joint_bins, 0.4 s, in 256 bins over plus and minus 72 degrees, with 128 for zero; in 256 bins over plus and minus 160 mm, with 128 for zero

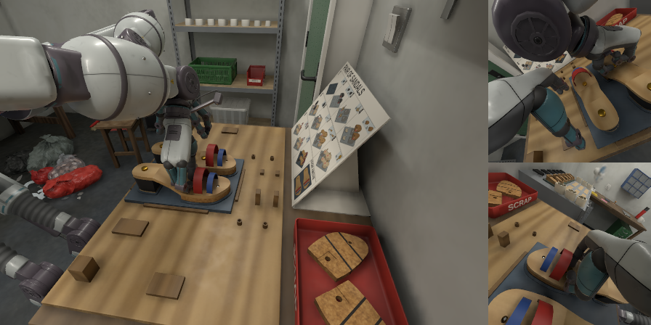R joints 148 10 -113 94 98 -106 166, 721 21 49, 9 0 -100, 4 -100 0, 1, tips 22 42 132, 27 71 134, 9 56 79. L joints 149 61 -102 133 67 -78 77, 636 194 104, 1 0 -100, -100 -4 -1, 119, tips 22 14 152, 30 -130 154, 6 -130 154. Torso joints 285. Base. Camera 949 -414 463, -15 79 -59, 98 19 0

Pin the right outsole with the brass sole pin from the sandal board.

128 128 128 128 128 128 128 1 126 123 131 127 133 132 128 128 128 128 131 129 128 130 132 119 255 128 128 128 128 128 128 128 128 128 128 128 128 128
